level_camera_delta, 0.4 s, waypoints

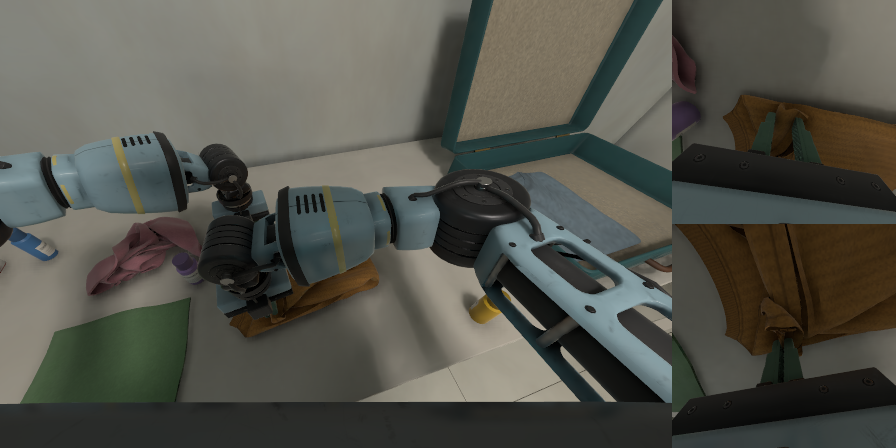R -133 453 169, 2 100 0, 93 -2 38, 3. L -214 457 361, 0 100 -1, 92 1 39, 25. Base. Head 0 49. Camera 501, 0 75 66, 100 0 0

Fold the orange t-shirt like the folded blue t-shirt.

R500500500500501500537 L500500500501501500515 B500500500 E500501
